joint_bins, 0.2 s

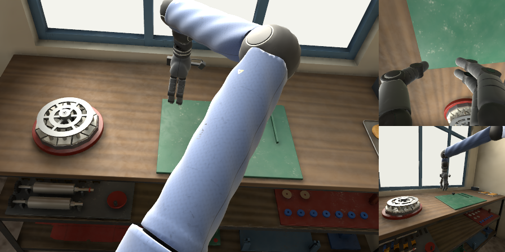R joints 115 26 -129 76 -68 29 -37, 930 -254 130, -1 2 -100, -100 8 1, 62, tips 0 -43 177, 15 41 178, -15 42 178. Torso joints 602. Base. Camera -4 -320 986, 67 1 -74, 9 -99 7

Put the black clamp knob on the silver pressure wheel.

127 131 119 111 127 135 73 104 128 128 128 128 128 128 128 128 128 128 128 128 128
